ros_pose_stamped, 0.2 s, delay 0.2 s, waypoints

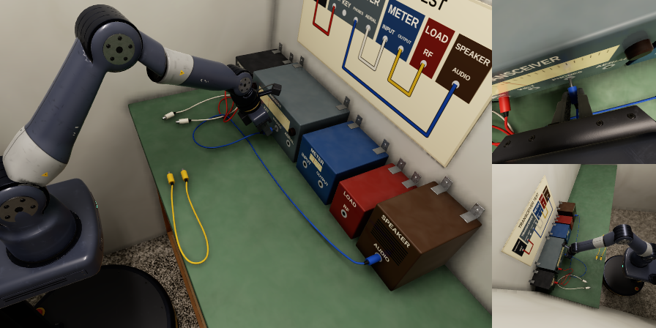R 703 114 59, 48 1 -88, 1 -100 0, 16. Base. Camera 294 -584 730, 31 62 -72, 91 -41 4
pose: {position: {x: 0.7031, y: 0.1136, z: 0.0588}, orientation: {x: -0.969, y: -0.004, z: -0.246, w: 0.002}}
gripper: {position: 0.0156}
base: {forward: 0.0000, left: 0.0000, turn_left: 0.000}

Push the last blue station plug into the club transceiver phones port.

pose: {position: {x: 0.7167, y: 0.1120, z: 0.0587}, orientation: {x: -0.970, y: -0.004, z: -0.244, w: -0.001}}
gripper: {position: 0.0000}
base: {forward: 0.0006, left: -0.0001, turn_left: 0.001}
